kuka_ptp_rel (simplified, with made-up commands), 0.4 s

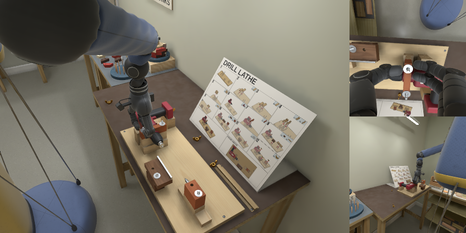R joints 87 72 -117 123 -65 -16 51, 509 -456 130, 0 0 -100, 6 100 0, 23, tips 0 -23 158, 15 22 160, -15 23 160. Torso joints 939. Base. Camera 244 -1098 749, 41 66 -63, 85 -53 0

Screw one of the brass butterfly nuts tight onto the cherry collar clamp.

PTP_REL {A1 0.45, A2 0.33, A3 0.33, A4 0.50, A5 -0.73, A6 0.30, A7 0.31}
GRIP(22.9)
SET_middle({middle_x 0.0, middle_y -1.8, middle_z -0.1})
